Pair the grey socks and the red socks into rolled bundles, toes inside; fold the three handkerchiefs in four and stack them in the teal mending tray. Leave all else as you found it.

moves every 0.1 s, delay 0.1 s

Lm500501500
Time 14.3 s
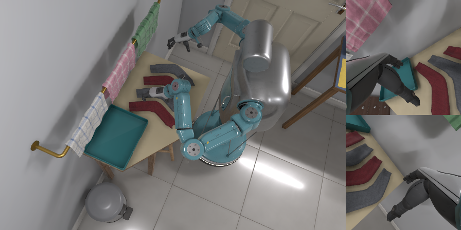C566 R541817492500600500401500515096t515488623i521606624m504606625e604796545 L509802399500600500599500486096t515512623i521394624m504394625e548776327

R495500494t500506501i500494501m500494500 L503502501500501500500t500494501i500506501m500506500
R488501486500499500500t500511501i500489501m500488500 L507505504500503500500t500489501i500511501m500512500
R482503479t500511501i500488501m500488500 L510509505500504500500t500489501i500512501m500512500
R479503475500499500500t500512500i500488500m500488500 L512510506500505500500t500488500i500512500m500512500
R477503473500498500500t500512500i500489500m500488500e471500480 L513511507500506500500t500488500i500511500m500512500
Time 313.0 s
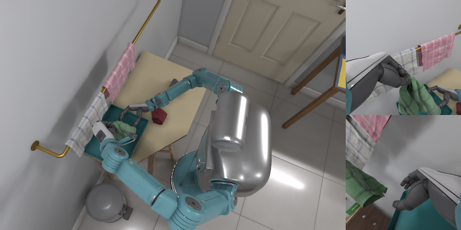C566 R473813369461509408408499539049t515515625i521579625m504579625e573818445 L462747341515583554584518448000t514464626i522452625m504452626e530709256

L500500500
hold
hold
hold
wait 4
Re498496503
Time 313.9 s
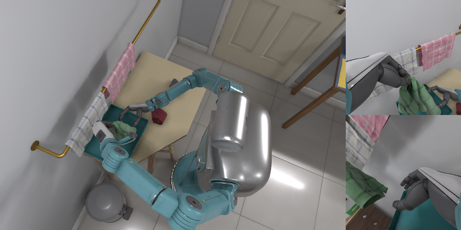C566 R473813369462509408408500539049t515515625i521579625m504579625e573818445 L462747341515583554584518448000t514464626i522452625m504452626e530708257

Re496491506
Re495489508
Re494488508
Re494488508
Rt500502500i500499500m500499500e493488507
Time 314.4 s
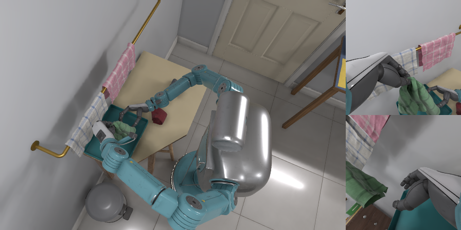C566 R473813369461509408408500539049t515515625i521579625m504579625e571814448 L462747341515583554584518448000t514464626i522452625m504452626e530708257

R501501498499502501500t500508500i500493500m500493500
R502502494496505503500i500492500m500492500
R503503491494508504500t501505500i500497500m500499500
R503503490494510504500t500502500i500498500m500498500
R502502489493511505500
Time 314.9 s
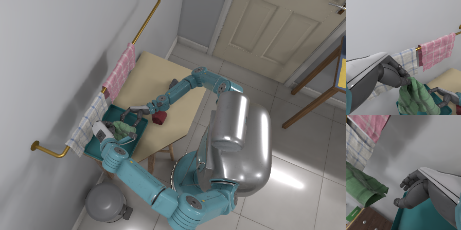C566 R474813367455503411410499545036t515522625i521572625m504573625e573819444 L462747341515583554584518448000t514464626i522452625m504452626e530708257

R502502487492512505500t500505499i500495499m500496499e519536454
R502502485492512505500t500503500i500497500m500497500
R501501484492512506500m500499500
R500501484492512506500t501506499i500497500m500498500
R498499484493512505500t500501500i500499500m500497500
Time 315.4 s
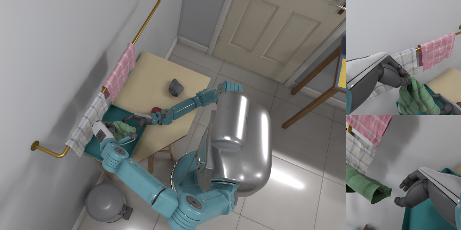C566 R474814361439487422422498562030t515525624i521569625m504570625e582837418 L462747341515583554584518448000t514464626i522452625m504452626e530708257

R497498484493511505500t500504499i500497499m500498499
R496498487495508503500t500498500i500501500m500499500
R498500492498504501500i500501500
Ri500501501
R500500500
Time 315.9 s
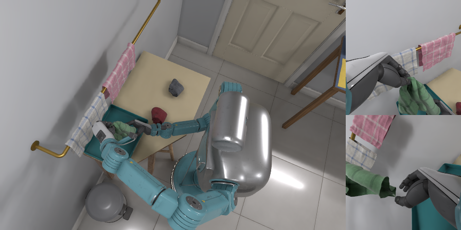C566 R472813354428476435433499574026t515527624i521568625m504568625e590841386 L462747340515583554584518448000t514464626i522452625m504452626e530708257

hold
hold
hold
hold
hold
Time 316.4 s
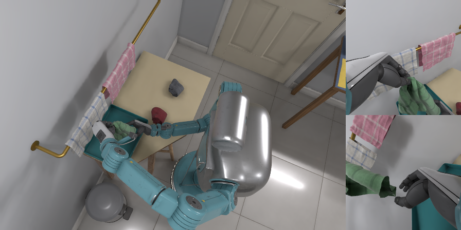C566 R472813354428476435433499574027t515526624i521568626m504568625e590841386 L462747341515583554584518448000t514464626i522452625m504452626e530708257

hold
L500500502
L500500504
L501501505
L502501506
L503502506
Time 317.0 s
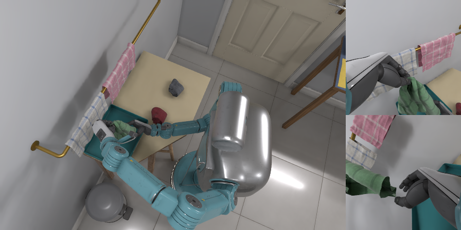C566 R472813354428476435433499574027t515526624i521568626m504568625e590841386 L462748342515583554584518448000t514464626i522452625m504452626e530708258

L503503506
L504504505
L506504505
L507505504
L508506504
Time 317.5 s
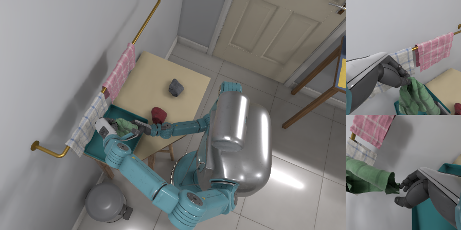C566 R472813354428476435433499574027t515526624i521568626m504568625e590841386 L464749345515583554584518448000t514464626i522452625m504452626e531707259

L508506503
L508506502
L507505501
L506504501
L503503500500500499500
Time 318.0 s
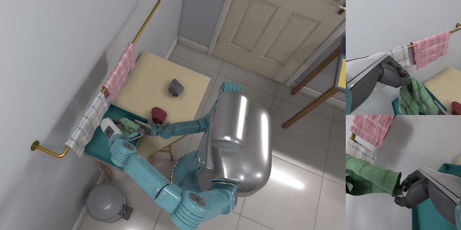C566 R472813354428476435433499574027t515526624i521568626m504568625e590841386 L468752346515583554584518448000t514464626i522452625m504452626e533706259

L501501500
hold
hold
hold
hold
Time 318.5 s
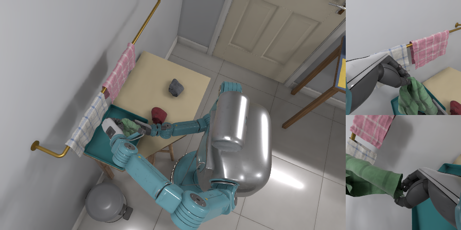C566 R472813354428476435433499574027t515526624i521568626m504568625e590841386 L469753346516583554584517448000t514464626i522452625m504452626e533706259

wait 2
L500498500
L500496501
L501495502
L502495503
L502496503
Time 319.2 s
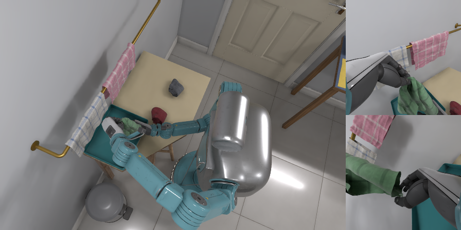C566 R472813354428476435433499574027t515526624i521568626m504568625e590841386 L469751347516583554584517448000t514464626i522452625m504452626e533705259

L502497503
hold
hold
hold
hold
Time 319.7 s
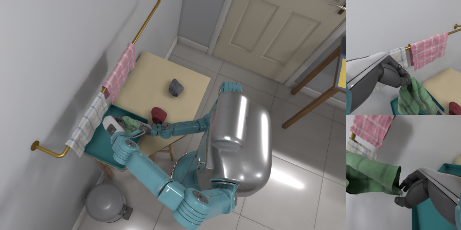C566 R472813354428476435433499574027t515526624i521568626m504568625e590841386 L470750348516583554584517448000t514464626i522452625m504452626e534705260

hold
hold
hold
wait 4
Rt500503500i500494499m500496500
Rt500504500
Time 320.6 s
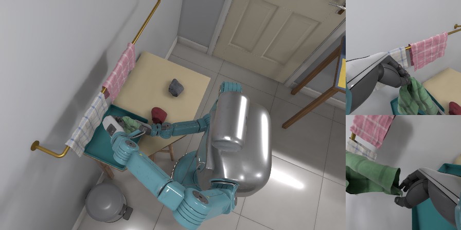C566 R472813354428476435433499574027t515526624i521568626m504568625e590841386 L470750348516583554584517448000t514464626i522452625m504452626e534705260

Ri500494499m500495500
Rt500503500i500496500m500495500
Rt500503500m500495500
Ri500497500m500495500
Rt499503500i500496500m500495500
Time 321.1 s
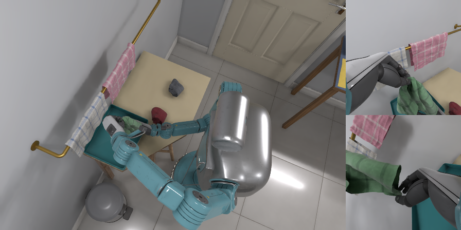C566 R472813354428476435433499574016t516530624i521560625m504561625e590841386 L470750348516583554584517448000t514464626i522452625m504452626e534705260

Rt499503500i500496500m500495500
Rt500504500i500496500m500495500
Rt500504500i500496500m500495500
Rt500504500i500496500m500495500
Rt500504500i500496500m500495500
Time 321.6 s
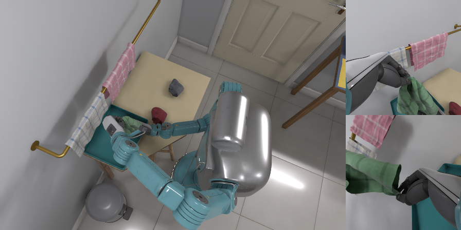C566 R472813354428476435433499574004t515535624i521555625m504554625e590841386 L470750348516583554584517448000t514464626i522452625m504452626e534705260

Rt500504500i500495500m500495500
Rt500504501i500495500m500496500
Rt500504500i500495499
Rt500507500
Rt500508499
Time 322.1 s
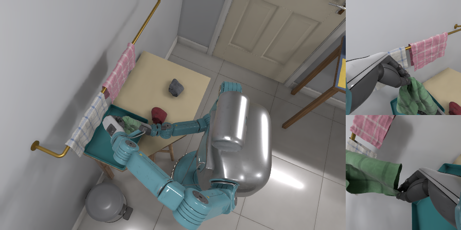C566 R472813354428476435433499574000t515538625i522551626m504548626e590841386 L470750348516583554584517448000t514464626i522452625m504452626e534705260

Rt500507498m501497499
Rt501511496i499493497m501495497
Rt501515494i498490496m501494496
Rm500494497
L500501500
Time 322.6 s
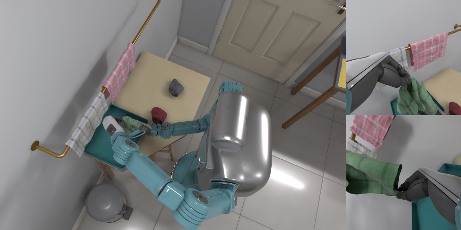C566 R472813354428476435433499574000t515539625i521550626m504548626e590841386 L470750348516583554584517448000t514464626i522452625m504452626e534705260

hold
L500502500
L500502500
L500502500
L500502500
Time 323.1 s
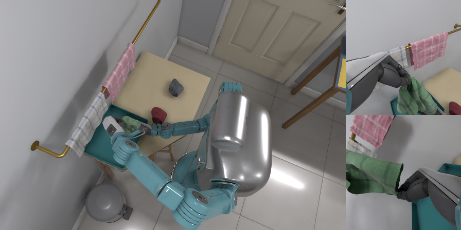C566 R472813354428476435433499574000t514540625i520550626m503547626e590841386 L470751348516583554584517448000t514464626i522452625m504452626e534705260

hold
hold
hold
hold
hold
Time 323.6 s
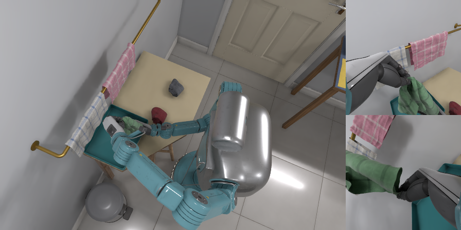C566 R472813354428476435433499574000t514540625i520550626m503547626e590841386 L470752348516583554584517448000t514464626i522452625m504452626e534705260

hold
hold
hold
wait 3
R500495502502500500500 L499501496
R501492504506501499500 L497502492
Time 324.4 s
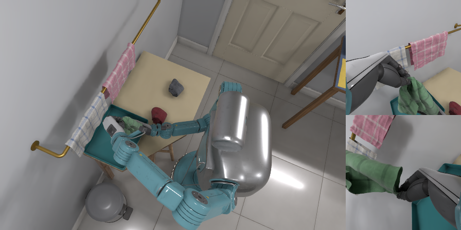C566 R472813355428476435433499574000t514540625i520550626m503547626e590841386 L470752348516583554584517448000t514464626i522452625m504452626e534705260

R501490505508501498500 L496504490
R502489505509500497500 L496505489
R502487505510500497500 L496505487
R502486506511500497500 L495506486
R502484506512500497500e479490535 L495507486
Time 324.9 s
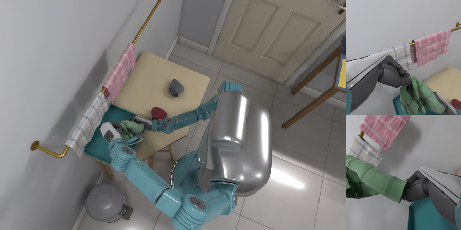C566 R473807357427489433433491574000t514540625i520550626m503547626e583841403 L468754342516583554584518448000t514464626i522452625m504452626e533707256

R502483506513500496500e477487533 L495507486
R502482506514501496500e477486529 L495508486
R502481506514501496500 L495508486
R501479506514500496500 L495509487
R501478506515500496500 L495510487
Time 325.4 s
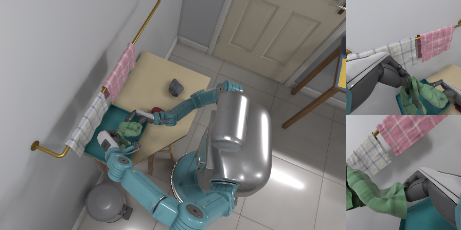C566 R474799360426511434433478571000t514540625i520550626m503547626e572834419 L465758334516583554584518448000t514464626i522452625m504452626e532710251

R502477506516501496500 L495511488
R502476505516501496500 L495511488e495510489
R502475504515500496500 L496512489e496510489
R501474504515500496500 L496513490e496509490
R501474504515501495500 L496513491
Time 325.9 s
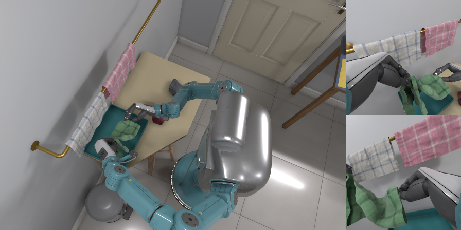C566 R475787363428535441431465563000t514540625i521550626m503547626e558825426 L462764328516583554584517448000t514464626i522452625m504452626e529714246

R501474504516501495500 L497514492
R502473503515501496500e468470500 L498515493
R501473503515501496500e469468499 L497515494
R501474502515501496500e471468496 L497514495
R500474501514500496500e474468494 L498514495
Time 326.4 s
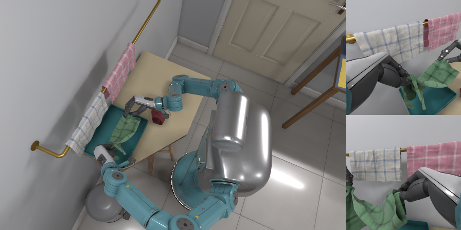C566 R476774366431556455429455554000t514540625i521550626m503547626e542810428 L461771325516583554584517448000t514464626i522452625m504452626e527719242

R501474501513500496500e476467494 L499514496
R501475501513501496500 L499514497
R501476500513501497500 L499514498
R501477500512500497500 L499514499
R500479500510500497500 L500513499
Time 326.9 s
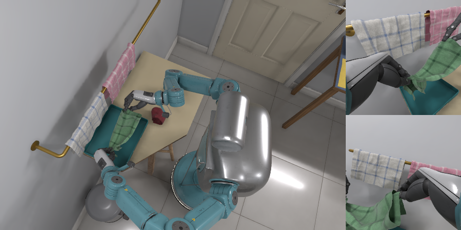C566 R476762367435570471426448543000t514541625i521550626m503547626e530793424 L460779323516583554584517448000t514464626i522452625m504452626e525723240

R500480500509501497500 L500512500
R500482500509501498500 L499510500
R500485500508500498500 L499508500
R500492500 L500505500
hold
